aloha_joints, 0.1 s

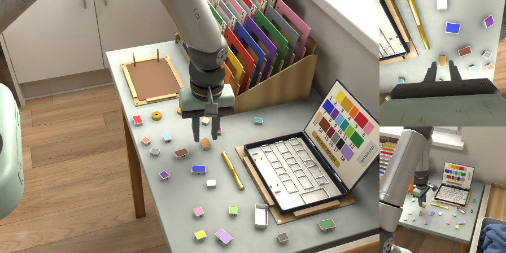R joints 7 47 16 109 -27 27 -53, 523 48 34, 0 0 -100, -99 15 0, 30. Torso joints 541. Base. Camera 265 -644 726, 23 71 -67, 95 -30 0
[0.129, 0.827, 0.286, 1.905, -0.472, 0.475, -0.925, 0.27, 0.541, 0.000, 0.000, 0.000]

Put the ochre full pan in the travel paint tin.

[0.129, 0.840, 0.279, 1.900, -0.477, 0.465, -0.925, 0.27, 0.541, 0.000, 0.000, 0.000]
